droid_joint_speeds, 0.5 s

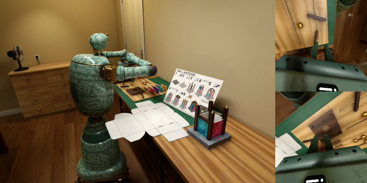R joints 95 20 -78 114 134 -126 -11, 403 -36 139, 0 0 -100, 51 86 0, 21. L joints 102 47 -87 106 146 -127 -15, 452 228 138, -21 3 -98, -84 51 19, 21. Torso joints 259. Base. Camera -437 -1309 660, 53 76 -39, 80 -59 -6

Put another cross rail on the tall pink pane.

[0.00, 0.00, 0.00, -0.01, 0.00, 0.00, 0.00, 0.81, 0.00, 0.00, 0.00, -0.01, 0.00, 0.00, 0.00, 0.81, 0.000, 0.030, 0.018, 0.000]
